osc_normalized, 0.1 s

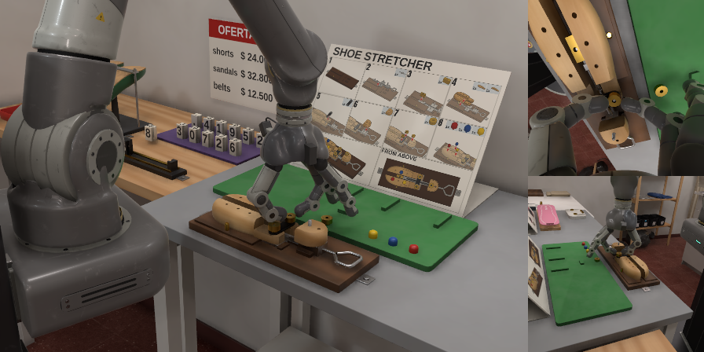R 455 44 51, 0 0 -100, 99 -13 0, 17, tips 0 -23 158, 30 108 169, 0 17 160, -30 108 169. Camera -159 -745 547, 53 75 -39, 82 -57 1

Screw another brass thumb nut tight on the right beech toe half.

[0.002, 0.004, 0.002, -0.002, 0.001, 0.221, 0.72, 0.000, 0.000, 0.000, 0.000, 0.000, 0.000, 0.000, 0.000, 0.000, 0.000, 0.000, 0.000]
